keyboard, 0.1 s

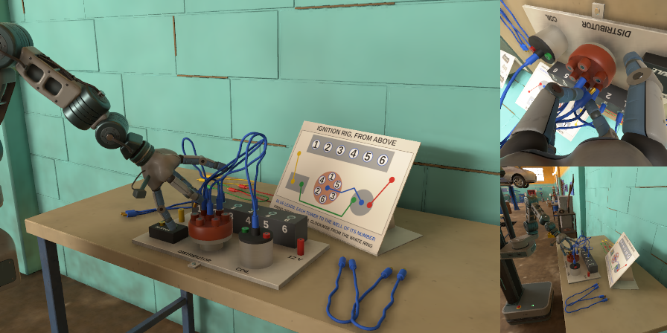R -142 395 1150, 68 70 21, -30 0 95, 9, tips 0 -14 156, 97 0 156, 0 14 156, -96 0 156. Base. Camera 529, -1 27 96, 100 2 0

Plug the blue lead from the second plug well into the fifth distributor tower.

> x9
